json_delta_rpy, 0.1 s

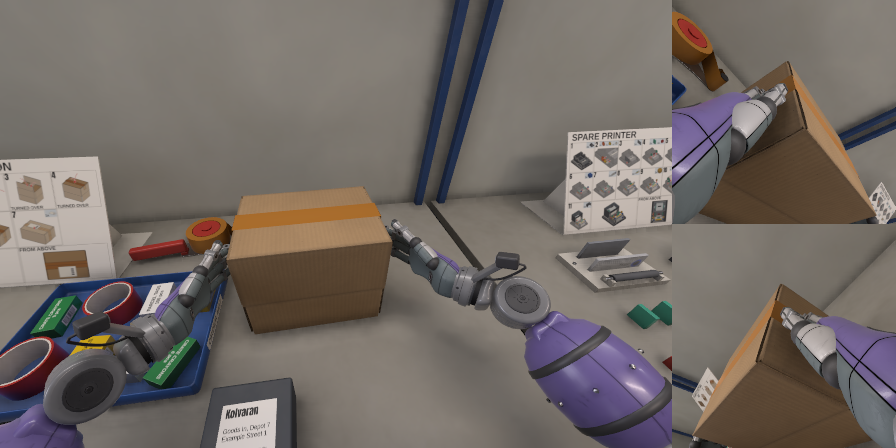R 498 -132 174, 9 100 -2, 99 -9 -14, 31, tips 55 104 74, 27 144 96, 5 155 100, -18 145 98. L 487 88 174, 19 -98 -2, -97 -19 14, 30, tips 55 -104 75, 27 -143 96, 4 -155 100, -18 -145 98. Base. Head -8 37. Camera 171 -12 512, 79 -11 -60, -14 -99 0

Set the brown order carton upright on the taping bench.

{"right": {"position": {"x": 0.2, "y": 0.8, "z": 0.3}, "grip": 0.31}, "left": {"position": {"x": -0.1, "y": -0.5, "z": 0.0}, "grip": 0.31}}
